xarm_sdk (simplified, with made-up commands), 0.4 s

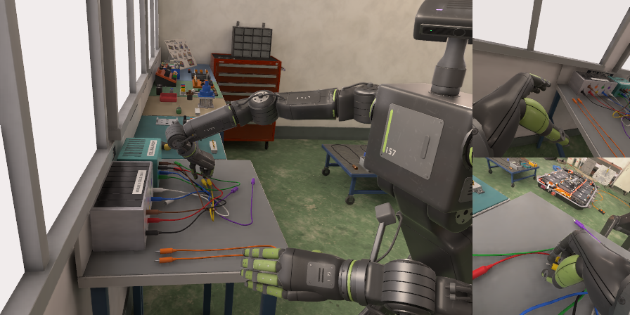R 432 -580 24, -2 -32 -95, -100 5 0, 8, tips 15 30 124, 15 63 125, 6 44 74, -10 40 66, -21 39 60. L 526 161 191, -2 -85 -53, -96 17 -24, 96, tips 15 12 123, 21 -106 124, 4 -106 125, -13 -107 122, -28 -104 102. Base. Camera 833 653 602, -37 -85 -36, -92 38 6
right.set_servo_cartesian([431.9, -579.6, 23.5, 179.9, -18.5, -92.6])
right.set_gripper_position(72)
right.move_thumb(15.1, 29.9, 124.5)
right.move_index(15.4, 62.5, 125.4)
right.move_middle(6.4, 43.6, 74.1)
right.move_ring(-10.1, 39.9, 66.2)
right.move_little(-21.1, 39.1, 59.6)
left.set_servo_cartesian([525.7, 161.1, 191.3, -156.1, -54.5, -119.7])
left.set_gripper_position(850)
left.move_thumb(15.0, 12.0, 123.1)
left.move_index(21.1, -105.7, 124.2)
left.move_middle(4.0, -106.2, 125.3)
left.move_ring(-12.6, -106.9, 121.5)
left.move_little(-28.2, -104.4, 102.2)
base.move(0.0, 0.0, 0.0)

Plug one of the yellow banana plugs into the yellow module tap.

right.set_servo_cartesian([439.7, -580.3, 15.9, 180.0, -17.2, -92.6])
right.set_gripper_position(76)
right.move_index(15.0, 63.0, 125.3)
right.move_middle(6.3, 43.5, 73.8)
right.move_ring(-10.1, 39.9, 65.8)
right.move_little(-21.6, 39.2, 59.5)
left.set_servo_cartesian([526.2, 161.4, 190.8, -156.2, -54.6, -119.6])
base.move(-0.2, -0.1, 0.0)
